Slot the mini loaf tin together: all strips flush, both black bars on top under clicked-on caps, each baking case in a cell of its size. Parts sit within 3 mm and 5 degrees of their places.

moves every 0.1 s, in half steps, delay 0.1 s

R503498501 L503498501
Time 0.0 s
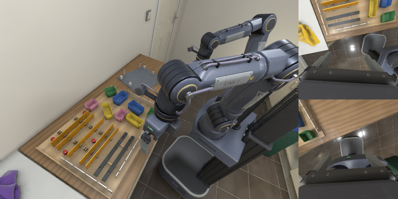C544 R590617424500600500567500574110e660535450 L526599308500600500567500574110e599534335

R503494501 L503492501
R503480501e500482500 L503478501e500482500
R504462500e502464499 L504462500e500464500
R504452499e502454499 L504452500e500454500
R504456500e500456500 L504454500e500456500
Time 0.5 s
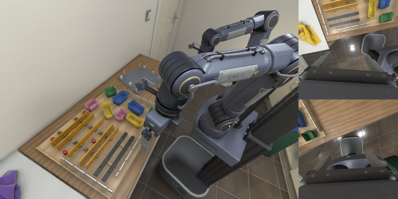C544 R590611424500600500567500574110e661532450 L526593308500600500567500574110e599531335

R503464501e498458501 L503462501e500458500
R503480501e498474501 L503480501e500474500
hold
hold
hold
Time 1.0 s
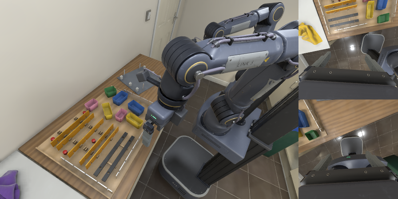C544 R590605424500600500567500574110e660524450 L526588308500600500567500574110e599523335

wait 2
B499501497
B498503491
B496505482
R502500499 B495507473
B493510465
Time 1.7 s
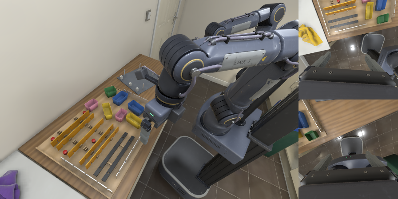C544 R591605425500600500570500572110e663524447 L523587311500600500570500572110e596523336

B492512458
B490514452
B489516445
L504498499 B488518438
B487520432
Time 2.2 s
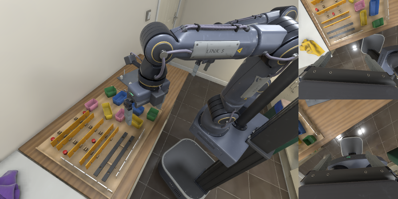C544 R597605426500600500580500560110e671524438 L512587325500600500580500560110e589523337

B486521427
B485523423
B485524420
B484525416
B484524417
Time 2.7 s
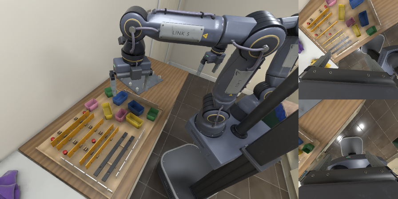C544 R608605427500600500593500537110e682524419 L499587352500600500593500536110e576523343

B484524416
B484525413
B484525415
B484525417
B484525417
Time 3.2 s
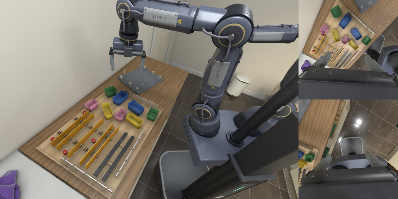C544 R620605424500600500600500507110e688524394 L493587385500600500600500506110e565523354

B485523423
B485522425
B486520429
B488518435
B489517443
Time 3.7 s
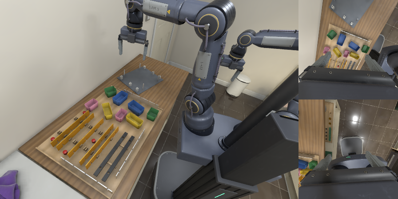C544 R629605418500600500598500478110e687524370 L497587417500600500598500478110e557523367

B490516447
B491513455
B493510463
B494508470
B495506478
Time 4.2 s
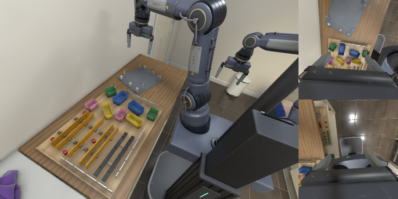C544 R635605413500600500592500461110e683524355 L504587436500600500592500461110e554523376

B497504487
hold
hold
hold
hold
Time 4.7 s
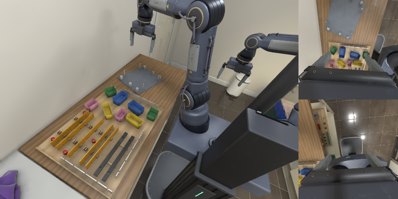C544 R636605412500600500590500457110e681524352 L507587440500600500590500457110e554523378

hold
L502506495500494500460
L504514492500488500460
L505528485500478500460
L508542480500468500500
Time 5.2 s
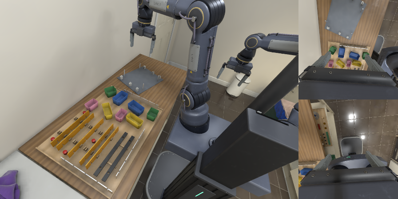C544 R636605412500600500590500457110e681524352 L507589440500600500592500461110e554523378

L509548478500462500500
L509552478500460500460
L507552478501460502460
L509554478501460502460
L509552478500460500464
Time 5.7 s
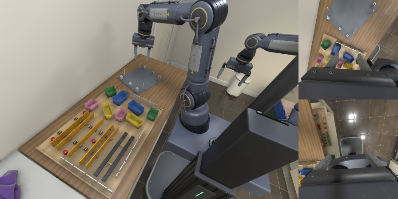C544 R636605412500600500590500457110e681524352 L508602435500600500600500493051e555522376

L509552479502460499500
L509554478500460500500
L509552478500460500500
L509552478500460500500
L509552478500460500500
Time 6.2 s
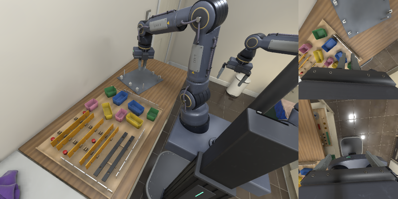C544 R636605412500600500590500457110e681524352 L510617430500600500596500529015e555522377

L507552478500460500500
L507552478500460500500
L509552479500460500500
L509554478501458502500
L509554478501458502500
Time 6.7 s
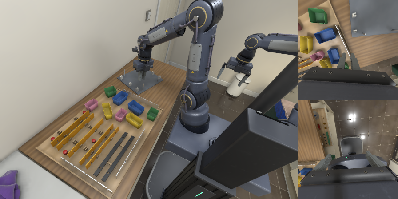C544 R636605412500600500590500457110e681524352 L512631425500600500579500562015e554523380

L509552479500460500500
L509550479502462499500
L508546480500466500500
L504534483500474500500
L505522490500482500500
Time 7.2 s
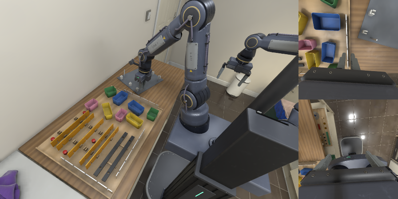C544 R636605412500600500590500457110e681524352 L514646419500600500550500587015e549525387

L502508495
hold
L501498497
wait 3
L503496497
hold
